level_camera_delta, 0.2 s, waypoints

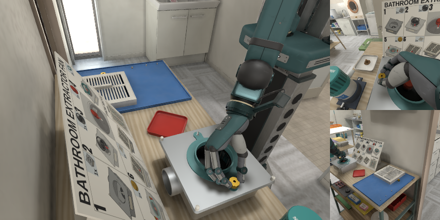R 167 394 253, 28 73 -63, -96 17 -23, 16, tips 13 31 125, 21 61 125, 5 63 125. Base. Camera 496, 3 64 77, 100 -5 0

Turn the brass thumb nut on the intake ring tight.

R501501499504496503486t502504499i500499500m500499500 B500500500
